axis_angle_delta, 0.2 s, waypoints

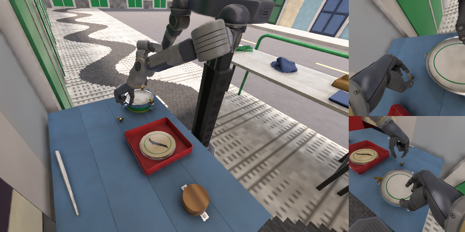R 387 -72 110, -15 42 -90, 94 33 -1, 24, tips 15 19 124, 15 74 125, 6 43 74, -10 40 66, -21 39 60. L 519 72 104, 0 1 -100, -80 61 1, 12, tips 15 -28 124, 15 -66 126, 6 -44 74, -10 -40 66, -22 -39 59. Base. Camera 639 747 577, -40 -66 -64, -88 47 7

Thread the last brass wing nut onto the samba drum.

right position: 0.1 0.2 0.0; rotation: 0.86 0.12 0.50 0.6; gripper: 2.4; thumb: 0.0 0.0 0.0; index: 0.0 0.0 0.0; middle: 0.0 0.0 -0.1; ring: 0.0 0.0 0.0; little: 0.0 0.0 0.0
left position: 1.7 0.3 -0.7; rotation: 0.00 0.00 1.00 19.4; gripper: 1.2; thumb: 0.0 0.0 0.0; index: 0.0 0.0 0.0; middle: 0.0 0.0 0.0; ring: 0.0 0.0 0.1; little: 0.0 0.0 0.0
base: 0.0 0.0 0.0
